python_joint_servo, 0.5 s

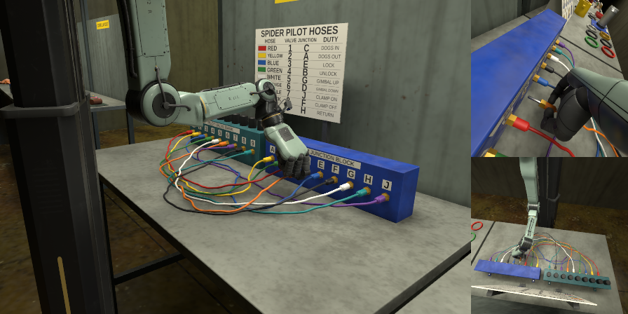R joints -26 -4 100 -28 -90 98, 476 99 53, 9 22 -97, 35 -92 -17, 3, tips 22 40 129, 24 70 131, 8 54 76, -13 52 67. Torso joints 813. Base. Camera 69 -822 415, 24 93 -29, 97 -25 0
arm.servo_j([-0.461, -0.075, 1.741, -0.488, -1.570, 1.712])
arm.gripper.move(0.003)
arm.move_thumb(0.022, 0.040, 0.129)
arm.move_index(0.024, 0.070, 0.131)
arm.move_middle(0.008, 0.054, 0.076)
arm.move_ring(-0.013, 0.052, 0.067)
torso.move(0.813)
base.move(0.000, 0.000, 0.000)

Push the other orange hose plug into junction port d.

arm.servo_j([-0.460, -0.033, 1.697, -0.489, -1.566, 1.714])
arm.gripper.move(0.000)
arm.move_thumb(0.023, 0.048, 0.125)
arm.move_index(0.026, 0.059, 0.124)
